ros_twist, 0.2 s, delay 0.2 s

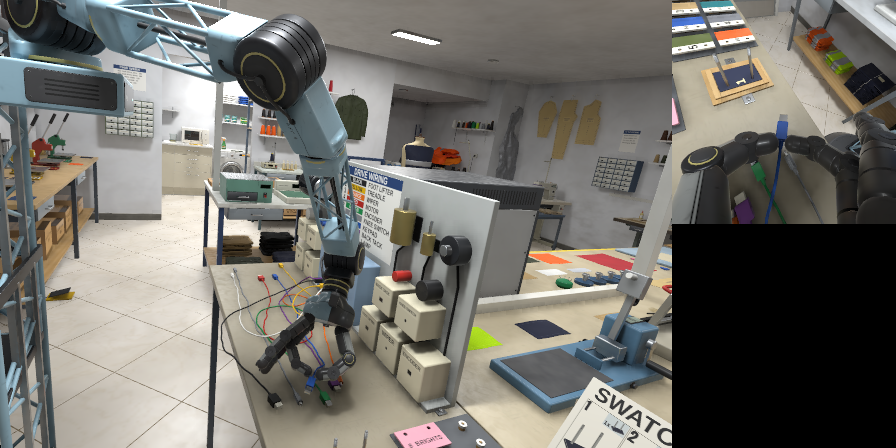R 514 -374 83, -45 -55 -71, -84 52 12, 7, tips 0 -19 159, 30 98 175, 0 11 160, -30 98 175. Base. Camera 230 -982 565, 43 87 -24, 90 -41 11

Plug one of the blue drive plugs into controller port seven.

twist: {linear: {x: 0.029, y: 0.038, z: 0.069}, angular: {x: -0.02, y: -0.02, z: 0.71}}
gripper: {position: 0.000}
thumb: {thumb_x: 0.000, thumb_y: 0.000, thumb_z: 0.000}
index: {index_x: 0.000, index_y: 0.000, index_z: 0.000}
middle: {middle_x: 0.000, middle_y: 0.000, middle_z: 0.000}
ring: {ring_x: 0.000, ring_y: 0.000, ring_z: 0.000}
cmd_vel: {linear: {x: 0.000, y: 0.000}, angular: {z: 0.00}}
